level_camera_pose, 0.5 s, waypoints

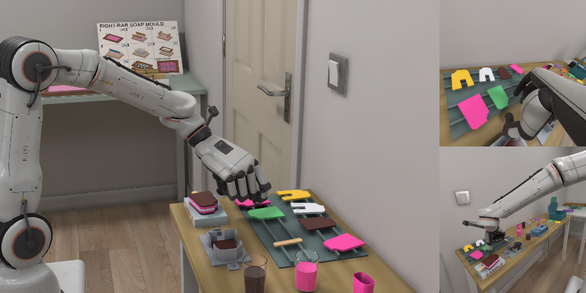R 63 606 1324, 20 97 12, 79 -9 -61, 33, tips 22 29 160, 22 104 161, 9 62 105, -14 57 94, -31 56 85. Base. Camera 1538, 0 33 95, 100 0 0
R516652581520597512579491439033t500500500i500500500m500500500r500500500l500500500 B500500500

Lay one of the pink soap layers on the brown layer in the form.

R523657604532594512539498408031t499500500i501500500
